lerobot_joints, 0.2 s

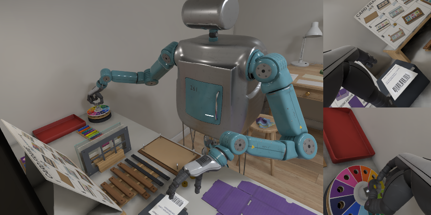R joints -12 48 42 92 29 -74 33, 320 -695 916, -1 0 -100, 51 -86 -1, 15, tips 17 26 107, 18 66 108, 7 45 65. L joints 7 32 -17 125 11 -50 23, 496 198 948, 46 -12 -88, -85 23 -48, 96, tips 15 12 123, 21 -106 124, 4 -106 125. Torso joints 344. Base. Camera 849 511 1496, -60 -66 -46, -71 70 -8
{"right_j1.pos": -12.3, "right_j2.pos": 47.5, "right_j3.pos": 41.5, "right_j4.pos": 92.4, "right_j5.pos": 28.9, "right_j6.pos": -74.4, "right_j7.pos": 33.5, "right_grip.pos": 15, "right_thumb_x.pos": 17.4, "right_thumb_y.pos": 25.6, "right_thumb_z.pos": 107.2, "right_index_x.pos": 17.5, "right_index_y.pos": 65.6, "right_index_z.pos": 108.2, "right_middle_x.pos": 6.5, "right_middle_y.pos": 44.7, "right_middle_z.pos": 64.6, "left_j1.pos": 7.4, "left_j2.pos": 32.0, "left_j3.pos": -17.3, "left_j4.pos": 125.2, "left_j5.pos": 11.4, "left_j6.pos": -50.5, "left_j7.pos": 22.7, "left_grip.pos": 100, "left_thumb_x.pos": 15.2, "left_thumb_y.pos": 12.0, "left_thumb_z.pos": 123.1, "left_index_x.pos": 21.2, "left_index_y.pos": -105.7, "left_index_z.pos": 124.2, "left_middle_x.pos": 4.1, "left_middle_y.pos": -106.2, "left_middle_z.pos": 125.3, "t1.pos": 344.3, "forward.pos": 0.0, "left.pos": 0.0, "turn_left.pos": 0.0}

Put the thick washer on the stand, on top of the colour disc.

{"right_j1.pos": -12.4, "right_j2.pos": 47.0, "right_j3.pos": 41.3, "right_j4.pos": 91.8, "right_j5.pos": 28.6, "right_j6.pos": -73.5, "right_j7.pos": 33.2, "right_grip.pos": 0, "right_thumb_x.pos": 16.7, "right_thumb_y.pos": 28.1, "right_thumb_z.pos": 104.8, "right_index_x.pos": 18.4, "right_index_y.pos": 60.3, "right_index_z.pos": 106.1, "right_middle_x.pos": 6.5, "right_middle_y.pos": 44.7, "right_middle_z.pos": 64.5, "left_j1.pos": 7.4, "left_j2.pos": 32.0, "left_j3.pos": -17.3, "left_j4.pos": 125.2, "left_j5.pos": 11.4, "left_j6.pos": -50.5, "left_j7.pos": 22.7, "left_grip.pos": 100, "left_thumb_x.pos": 15.2, "left_thumb_y.pos": 11.9, "left_thumb_z.pos": 123.1, "left_index_x.pos": 21.2, "left_index_y.pos": -105.6, "left_index_z.pos": 124.3, "left_middle_x.pos": 4.1, "left_middle_y.pos": -106.1, "left_middle_z.pos": 125.3, "t1.pos": 344.3, "forward.pos": -0.2, "left.pos": -0.1, "turn_left.pos": 0.0}
